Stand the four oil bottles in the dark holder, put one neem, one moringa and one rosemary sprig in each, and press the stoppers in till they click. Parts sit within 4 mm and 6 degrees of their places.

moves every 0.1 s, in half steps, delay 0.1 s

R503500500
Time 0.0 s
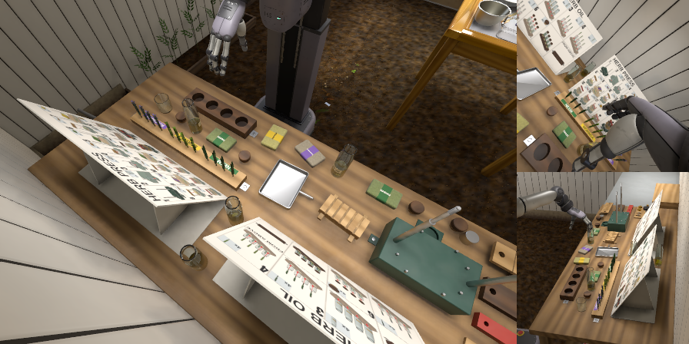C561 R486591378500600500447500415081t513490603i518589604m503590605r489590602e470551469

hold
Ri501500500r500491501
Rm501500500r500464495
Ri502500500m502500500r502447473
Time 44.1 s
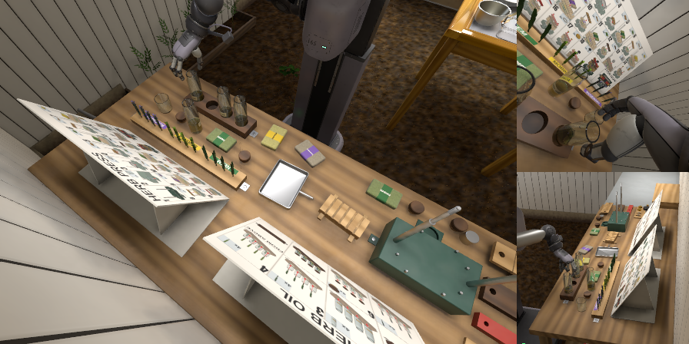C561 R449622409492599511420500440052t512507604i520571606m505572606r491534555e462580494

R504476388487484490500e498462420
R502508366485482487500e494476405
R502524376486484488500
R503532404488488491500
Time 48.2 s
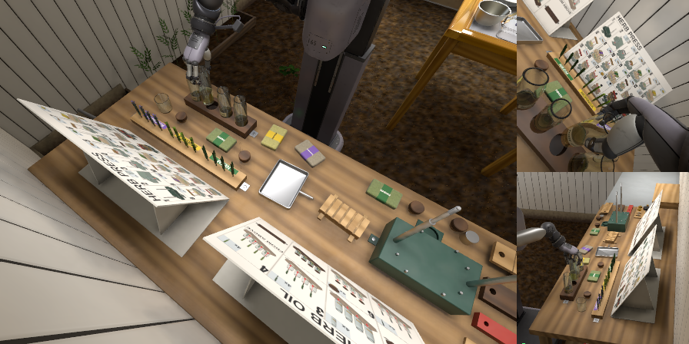C561 R461623400499600500448500414032t512517604i520562605m505562605r491536547e462582495

hold
hold
hold
hold
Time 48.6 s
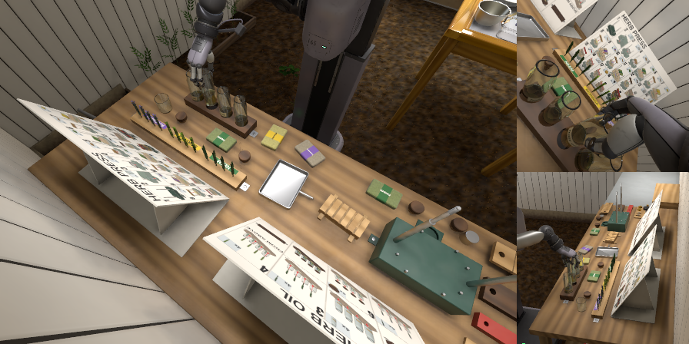C561 R462625401500600500449500414032t512517604i520562605m505562605r491536547e462583496

R503504500
R501512502
R501518502499502498500
R500520500499506498500
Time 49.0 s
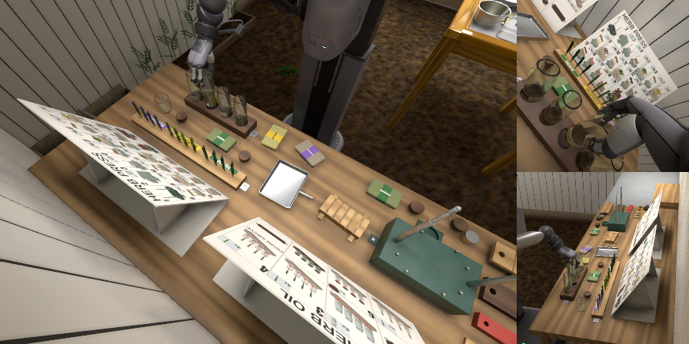C561 R462626401500600500449500414032t512517604i520562605m505562605r491536547e462584496

R502516499500518500500
R502510499500532500500
R503506498500542500500
R503504500500548500500e498482471
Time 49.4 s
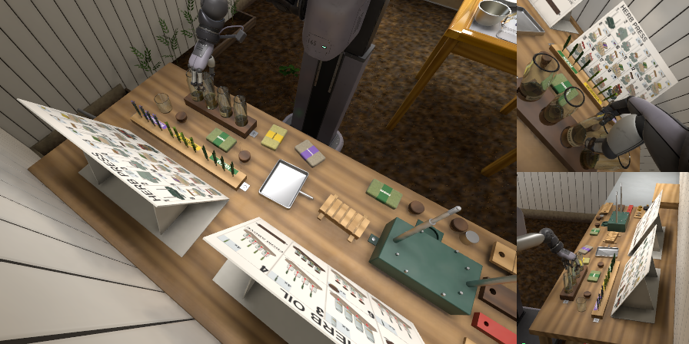C561 R462629401500600500442500419032t512517604i520562605m505562605r491536547e462583495

R503504500500548500500
R503504500501548502500
R503508500501542502500
R502514499501536502500
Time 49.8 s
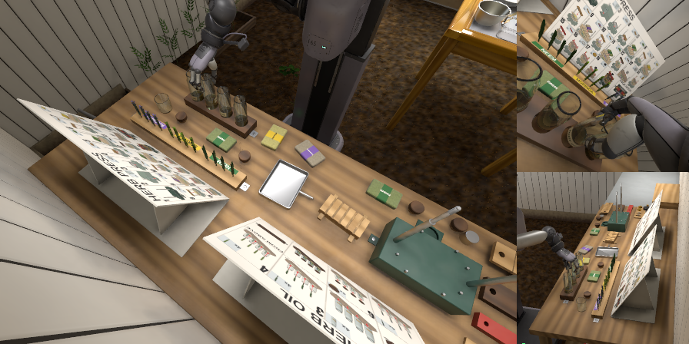C561 R462630401501600500422500437032t512517604i520562605m505562605r491536547e461580489

R502518499500524500500
R502520499
R503516500
hold
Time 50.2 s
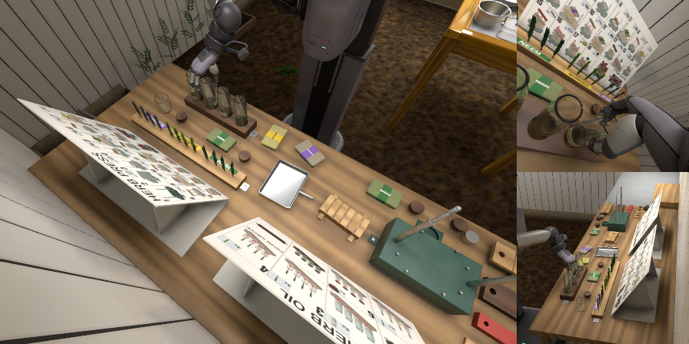C561 R462633401500600500413500451032t512517604i520562605m505562605r491536547e461577485

hold
hold
Rt503521494i499489498m499490497
Rt501507499i500496500m500496499
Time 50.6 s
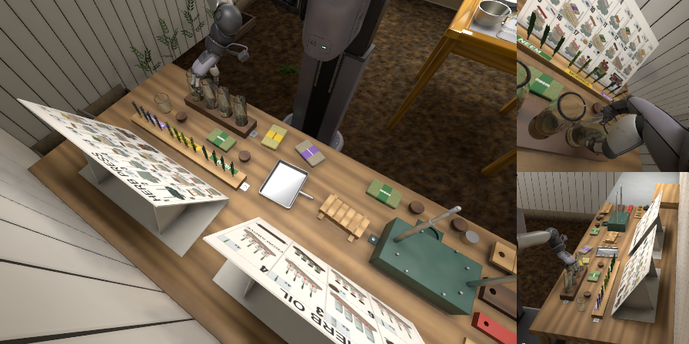C561 R462634401500600500413500451032t512517604i520562605m505562605r491536547e461577485

Rt500499500i500501500m500501500
Rt499498500i499502500m501502500
Rt499497500i499503500m500503500
Rt500496500i500504500m500504500
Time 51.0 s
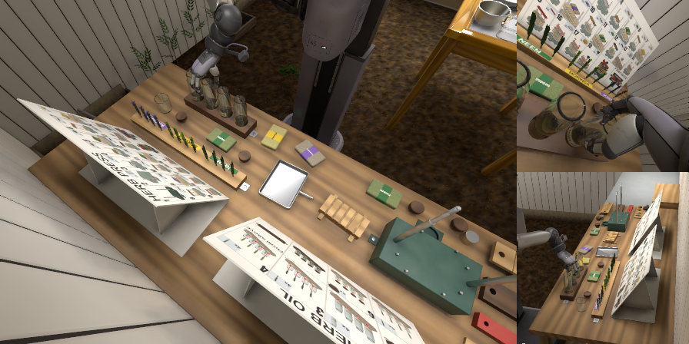C561 R462634401500600500413500451036t513515605i520564606m505563605r491536547e461578485

Rt500494500i500505500m500506500r500499503
Rt500496500i500503500m500503500r500499504
Rt500498500i500501500r500499505
Rr500499504
